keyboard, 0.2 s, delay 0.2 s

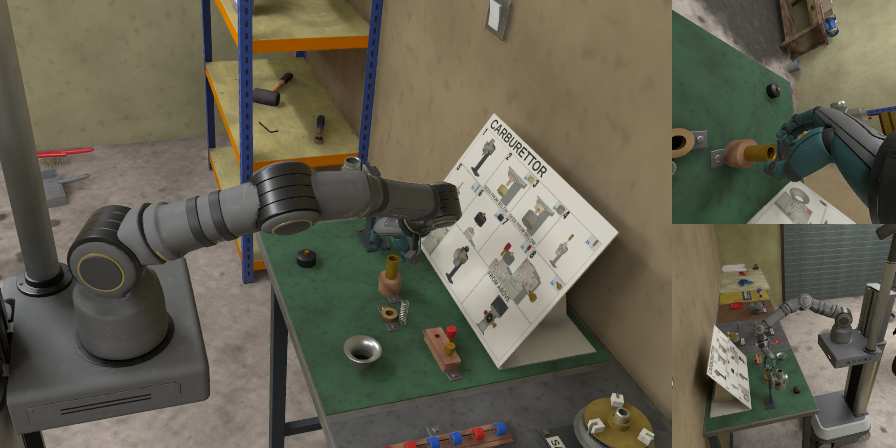R 158 808 1094, 21 94 27, -80 0 60, 35, tips 12 16 104, 20 63 105, 5 63 105. Base. Camera 903, 4 56 82, 100 -6 0

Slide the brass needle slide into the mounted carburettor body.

> d1 f4 w1 x10 index 0 1 0 middle 0 1 0
